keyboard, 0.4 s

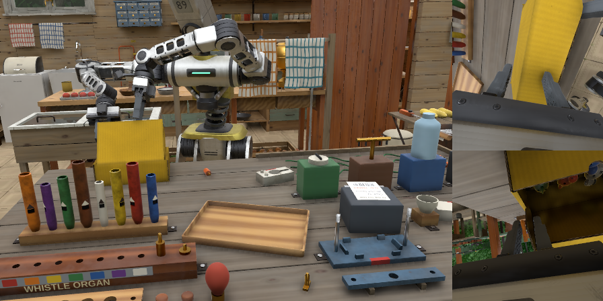R -434 340 1254, 9 60 -79, 99 0 11, 22. L -302 271 1245, -13 87 -47, -10 46 88, 53. Base. Camera 469, -1 30 95, 100 2 0

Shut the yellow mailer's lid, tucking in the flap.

R> a48 r19 s2 i10 q1 l1 z3
